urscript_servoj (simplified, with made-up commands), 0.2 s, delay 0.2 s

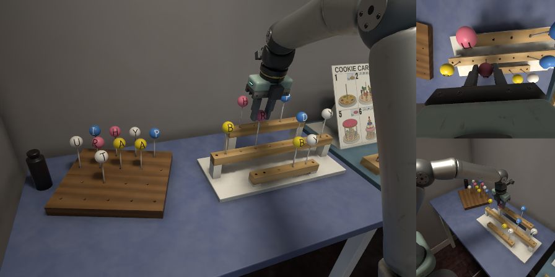R joints 13 30 -3 82 4 61 -17, 622 -150 205, 14 0 -99, -1 -100 -1, 33. Torso joints 531. Base. Camera 45 266 543, 78 -35 -52, -37 -93 6
servoj([0.2338, 0.5213, -0.0488, 1.4236, 0.0746, 1.0640, -0.2920])
rq_move(180)
set_torso([0.531])
set_base([0.000, 0.000, 0.0000])

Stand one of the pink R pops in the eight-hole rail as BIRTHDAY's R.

servoj([0.2352, 0.5366, -0.0477, 1.4605, 0.0763, 1.0120, -0.2961])
rq_move(183)
